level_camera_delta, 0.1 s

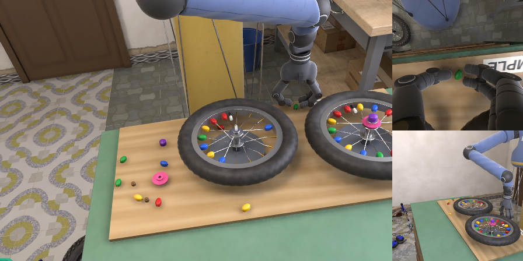R 256 766 936, 0 100 0, 100 0 -7, 22, tips 0 -23 159, 15 21 160, -15 21 160. Camera 789, -8 67 74, 99 11 0

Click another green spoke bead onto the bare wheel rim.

R500511500500500500499t500500500i500500500m500500500
